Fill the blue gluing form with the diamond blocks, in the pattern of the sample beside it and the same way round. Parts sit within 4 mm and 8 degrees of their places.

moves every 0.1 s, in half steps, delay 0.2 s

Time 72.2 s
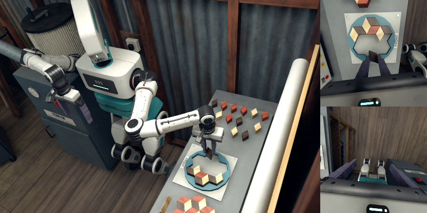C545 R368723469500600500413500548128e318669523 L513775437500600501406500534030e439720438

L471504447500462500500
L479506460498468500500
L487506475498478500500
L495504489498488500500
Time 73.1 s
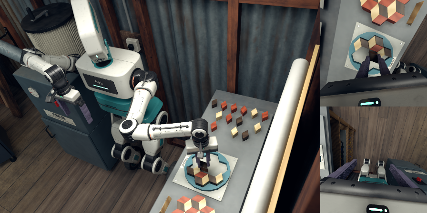C545 R368723469500600500413500549128e318669523 L505777423500600500400500498030e432721439

L502522502
L500526500
L496526497
L496522497
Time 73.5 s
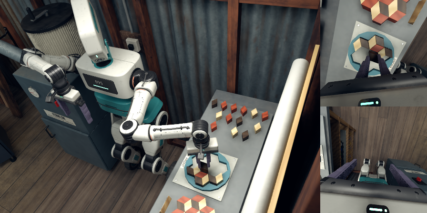C545 R368723469500600500413500549128e318669523 L505780423500600500400500498030e433723439

L498518498
L500512500
L500506500500500500510
L500502500500500500506
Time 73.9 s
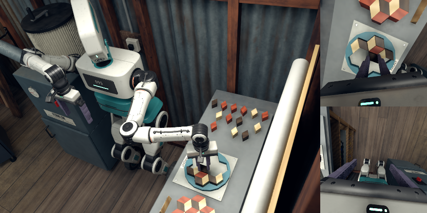C545 R368723469500600500413500549128e318669523 L505785423500600500400500498030e432725440

hold
hold
hold
hold
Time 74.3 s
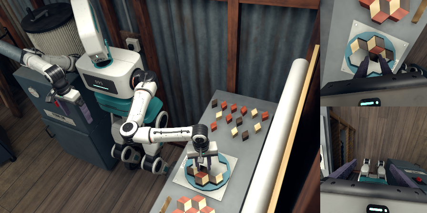C545 R368723469500600500413500549128e318669523 L505785423500600500400500498036e432726440

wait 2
L503488510500500500510
L507478525
L514480551
L523486576e514486496
L529494591
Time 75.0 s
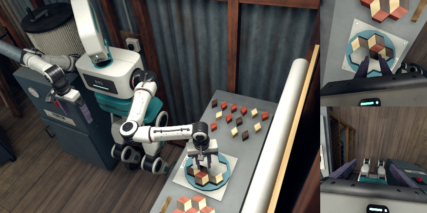C545 R368723469500600500413500549128e318669523 L505783425500600500400500498036e432725439

L530498597
L530500599
L530500599
L531500601
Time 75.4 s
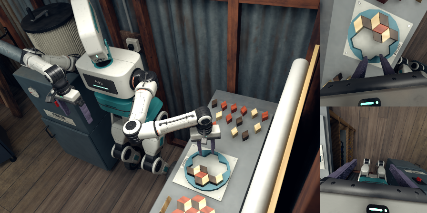C545 R368723469500600500413500548128e318669523 L511781444500600499400500498046e437723438

L531500601
L530500599
L530502597
L527506585502502500500
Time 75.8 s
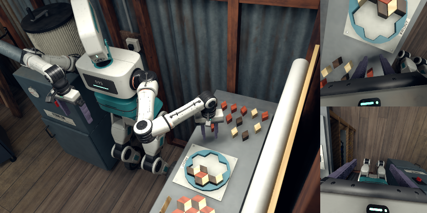C545 R368723469500600500413500548128e318669523 L518781466500600499400500498046e450722437

L523508570
L516510546502500500500
L507510525
L503506510
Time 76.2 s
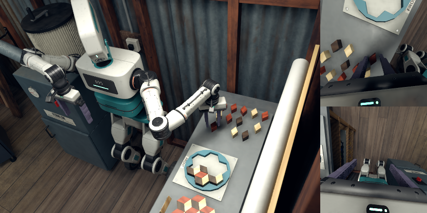C545 R368723469500600500413500549128e318669523 L524782485500600499400500499046e466721439

L500502502
hold
hold
hold
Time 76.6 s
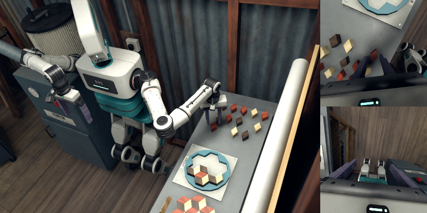C545 R368723469500600500413500549128e318669523 L525783488500600500400500499046e469722439

L500514500
L500526500
L500524500
L500516498
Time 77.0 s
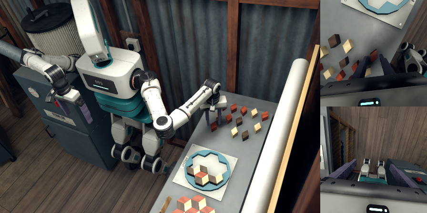C545 R368723469500600500413500549128e318669523 L525786488500600500400500499046e468722439

L500508500
hold
hold
L500500500500500500475
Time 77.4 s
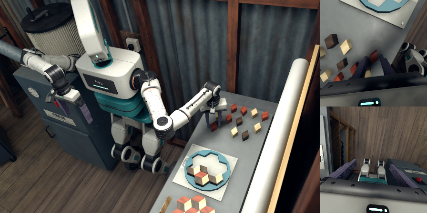C545 R368723469500600500413500548128e318669523 L525789488500600500400500499046e468722439

hold
L500502500
hold
hold
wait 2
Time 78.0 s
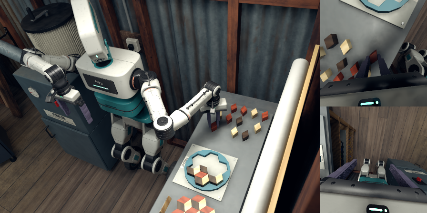C545 R368723469500600500413500549128e318669523 L525789488500600500400500499030e468723439

hold
L500486500
L498468496500502500500
L490450485500510500500
L482442468500518500500
L471456447500528502500e444476491
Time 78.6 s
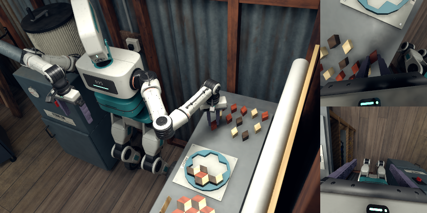C545 R368723469500600500413500549128e318669523 L525784488500600500400500500030e468722439

L461474428500534502500e422472491
L456488419500538500500e409480495
L455496417500538500500e413492501
L455500417498538500500e418502504
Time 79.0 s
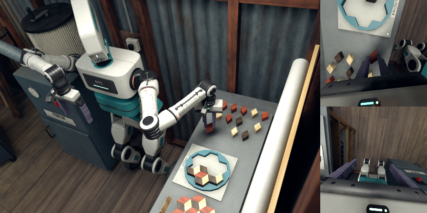C545 R368723469500600500413500548128e318668523 L518775475500600501403500523030e456717438

L455502417498538500500
L455502417500538502500
L455500415500538502500
L455500417498536500500
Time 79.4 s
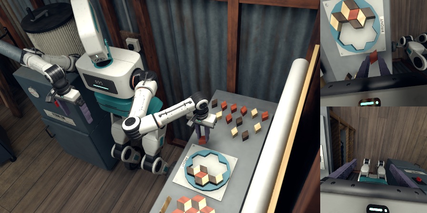C545 R368723469500600500413500548128e318668523 L508775456501600501414500550030e437717439

L456502419498536500500
L459504427498538500500
L466504436498538500500
L476504457498530500500
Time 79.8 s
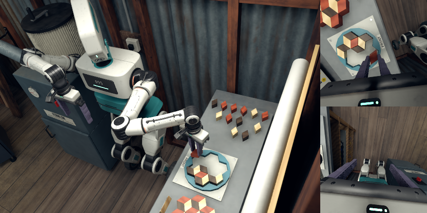C545 R368723469500600500413500549128e318669523 L498776438500600501431500573030e424718442

L487506475500522502500
L495504491500512502500
L500502498
hold
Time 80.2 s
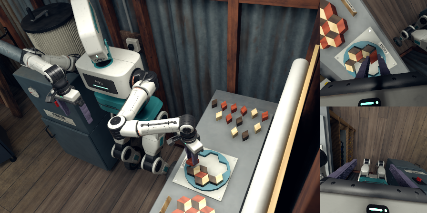C545 R368723469500600500413500549128e318669523 L493777430500600501448499586030e420719443

hold
hold
L500510498
L500520498
L500526496
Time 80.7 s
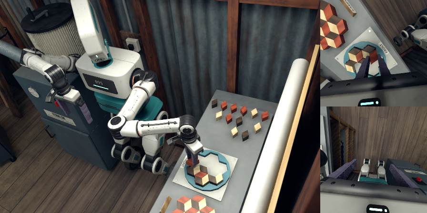C545 R368723469500600500413500549128e318669523 L493777430500600500448500586030e420719443

L500526496
L500524498
L500518498
L500512500
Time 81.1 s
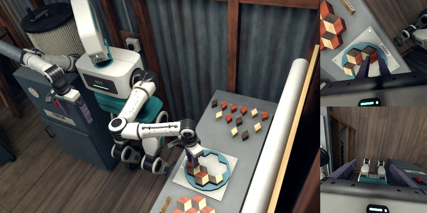C545 R368723469500600500413500549128e318669523 L493783429500600501448499586030e420722443

L500506500500500498510
L500502500500500498506
L500500500500500500500
hold
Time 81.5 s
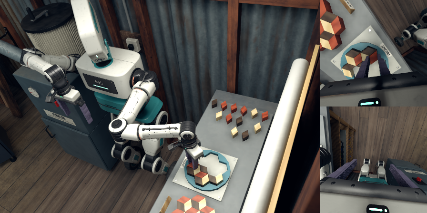C545 R368723469500600500413500549128e318669523 L493785429500600500448500586030e419724444

hold
hold
hold
hold
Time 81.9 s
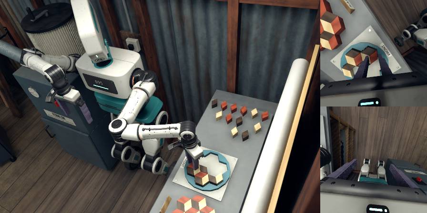C545 R368723469500600500413500549128e318669523 L493785429500600500448500586036e419724444

L509488505500500500510
L522478513500502500500
L546480527
L569486538500502500500
L582494546500504500500
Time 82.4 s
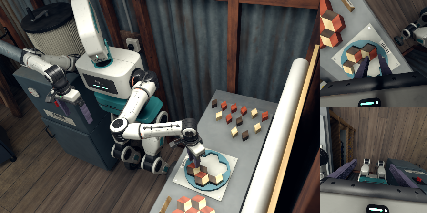C545 R368723469500600500413500549128e318669523 L496782431500600500449500586038e421722443

L587498550
L589500551500502500500
L589500549500504500500
L589500549e591492499
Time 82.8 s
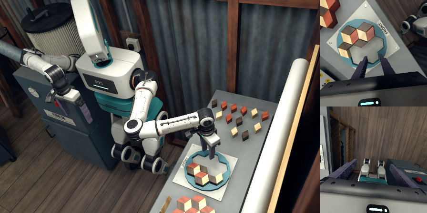C545 R368723469500600500413500549128e318669523 L515781441500600500451500587046e438721438

L589500549500502498500e589492505
L589500551500502498500e588492511
L589500551500504498500
L589500549
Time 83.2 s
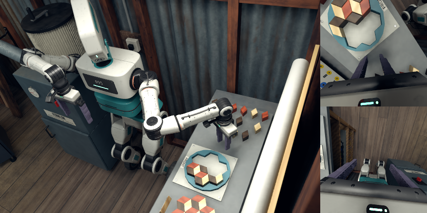C545 R368723469500600500413500549128e318669523 L537781453499600500453500588046e464719439

L587502548500502498500
L576506543500504498500
L563508535
L541510523
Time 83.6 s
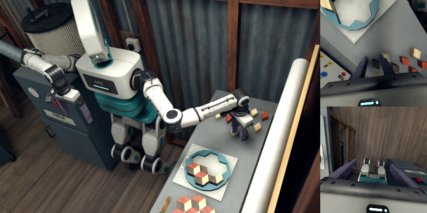C545 R368723469500600500413500548128e318669524 L554781463499600500455500589046e479718443

L522510513
L509506505500502498500
hold
L500500500500500500500
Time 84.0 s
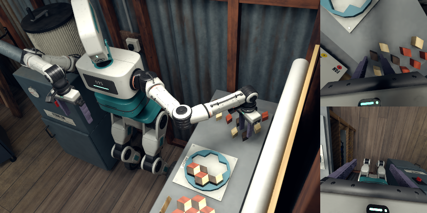C545 R368723469500600500413500549128e318669524 L562783467500600500456500590046e489719448

hold
hold
L500514500
L502526500500502500500
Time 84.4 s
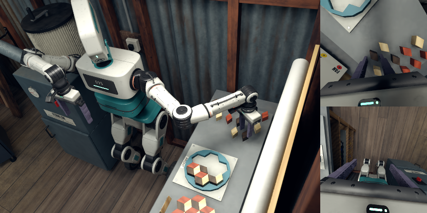C545 R368723469500600500413500549128e318669523 L562784467500600500457500590046e489719448

L502524500
L500516500500502500475
L500508500
L500504500
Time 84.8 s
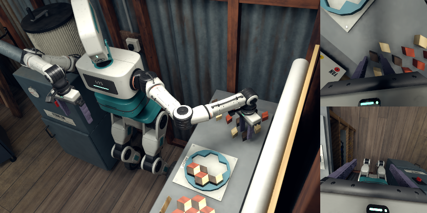C545 R368723469500600500413500548128e318669524 L562788467500600500458500591046e490720448

hold
hold
hold
hold
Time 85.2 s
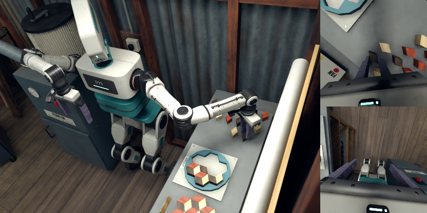C545 R368723469500600500413500549128e318669524 L562789467500600500458500591030e490720448

hold
L500484500
L496466499500496500500
L483450492500484500500
L468444484500472500500
L442456471500464500500
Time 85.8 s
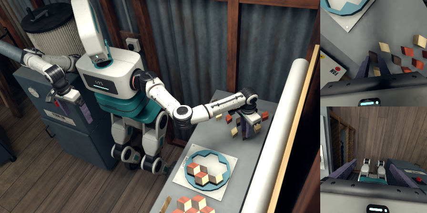C545 R368723469500600500413500549128e318669524 L562785467500600500457500590030e489719448

L418474460500462502500
L408488455502462502500
L406498455500462502500
L406502455500462502500
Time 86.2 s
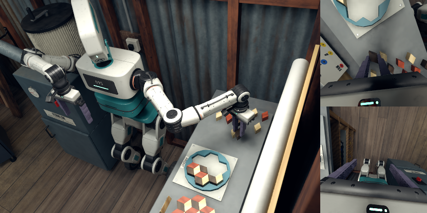C545 R368723469500600500413500549128e318669523 L550776461500600500436501577030e477718442

L406500455500462502500
L406500453500462502500
L406500453500462502500e397486501
L406500455500462500500e396476509
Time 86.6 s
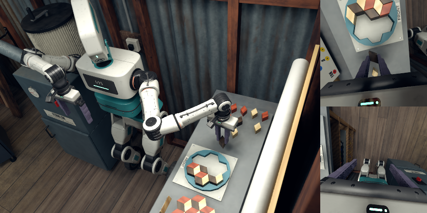C545 R368723469500600500413500549128e318669523 L529776451500600500416500555030e455720437

L408500455500462500500e405486516
L420504459500462502500
L434504468500462502500
L455504479500464500500
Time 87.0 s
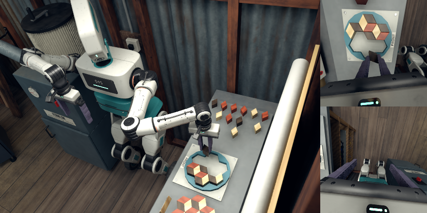C545 R368723469500600500413500549128e318669523 L508776441501600500404501528030e433718439

L476506487500468500500
L491506493498480502500
L498502498
hold
